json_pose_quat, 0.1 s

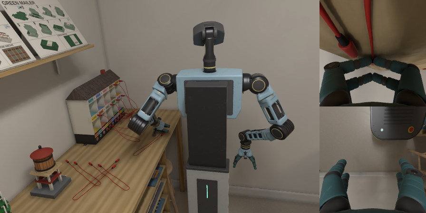R 264 -200 657, 0 0 -100, 0 100 0, 112, tips 19 -66 131, 19 66 131, -19 66 131, -19 -66 131. L 346 359 851, 70 -18 -70, 25 97 1, 2, tips 19 9 109, 19 -9 108, -19 -6 107, -19 5 107. Base. Camera -1249 -124 1681, 89 28 -36, 27 -96 -8
{"right": {"position": [0.264, -0.200, 0.657], "rotation": [0.000, 0.000, -1.000, 0.001], "gripper": 0.112, "thumb": [0.019, -0.066, 0.131], "index": [0.019, 0.066, 0.131], "middle": [-0.019, 0.066, 0.131], "ring": [-0.019, -0.066, 0.131]}, "left": {"position": [0.346, 0.359, 0.851], "rotation": [0.387, 0.118, 0.913, -0.046], "gripper": 0.002, "thumb": [0.019, 0.009, 0.109], "index": [0.019, -0.009, 0.108], "middle": [-0.019, -0.006, 0.107], "ring": [-0.019, 0.005, 0.107]}, "base": [0.000, 0.000, 0.000]}

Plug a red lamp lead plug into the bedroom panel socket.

{"right": {"rotation": [0.001, 0.000, -1.000, 0.001]}, "left": {"position": [0.347, 0.359, 0.856], "rotation": [0.388, 0.118, 0.913, -0.047], "gripper": 0.000, "thumb": [0.019, 0.003, 0.105], "index": [0.019, -0.001, 0.103], "middle": [-0.019, 0.001, 0.102], "ring": [-0.019, -0.001, 0.102]}, "base": [0.000, 0.000, 0.001]}
